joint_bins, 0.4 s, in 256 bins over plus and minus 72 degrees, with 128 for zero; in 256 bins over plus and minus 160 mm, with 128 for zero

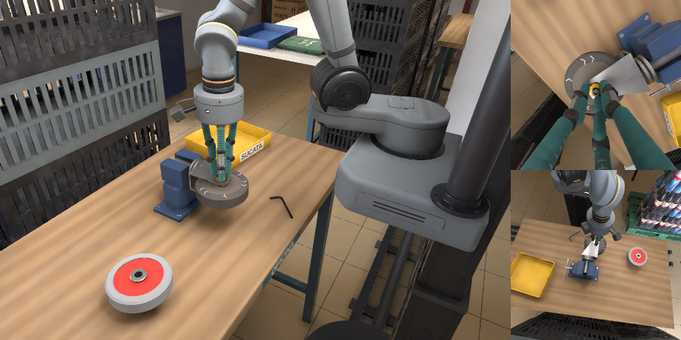R joints -16 -20 12 136 -9 38 108, 411 192 170, 0 1 -100, 99 14 0, 22. Torso joints 870. Base. Camera -8 778 649, 41 -73 -55, -86 -50 2

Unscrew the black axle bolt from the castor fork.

118 144 127 130 129 126 196 13 129 128 128 128
